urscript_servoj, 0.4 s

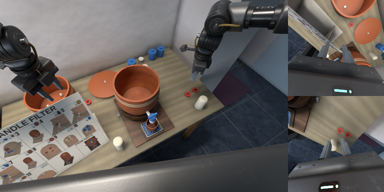R joints 97 38 -113 95 -72 4 -99, 540 -310 192, 0 0 -100, 91 -41 0, 30. L joints 121 40 -122 127 -67 11 -128, 441 275 303, 3 -1 -100, 86 -51 3, 42. Torso joints 736. Base. Head -7 57. Camera 119 -9 718, 54 -7 -84, -13 -99 0
servoj([1.6988, 0.6673, -1.9643, 1.6665, -1.2493, 0.0691, -1.7241]) # right
rq_move(185) # right
servoj([2.1159, 0.6937, -2.1243, 2.2113, -1.1656, 0.1935, -2.2266]) # left
rq_move(157) # left
set_torso([0.736])
set_base([0.000, 0.000, 0.0000])
set_head([-0.1308, 1.0000])

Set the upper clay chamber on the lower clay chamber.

servoj([1.7000, 0.6670, -1.9641, 1.6665, -1.2507, 0.0702, -1.7239]) # right
servoj([2.1196, 0.9206, -2.2176, 2.0354, -1.2280, 0.1740, -2.4114]) # left
set_base([0.000, 0.000, 0.0005])
